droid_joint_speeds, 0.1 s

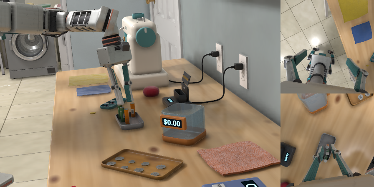R joints 81 -4 92 121 72 98 -36, 273 -660 95, -7 -20 -98, -94 34 0, 30. L joints 104 7 -88 87 -116 115 -137, 494 -26 254, 0 0 -100, 0 -100 0, 144. Torso joints 290. Camera -1028 -1422 511, 85 46 -26, 45 -89 -8

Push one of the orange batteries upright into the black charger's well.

[-0.17, -0.01, 0.09, -0.05, 0.20, -0.03, 0.07, 0.79, 0.00, 0.01, 0.00, 0.01, 0.00, 0.00, 0.01, 0.00, 0.000]
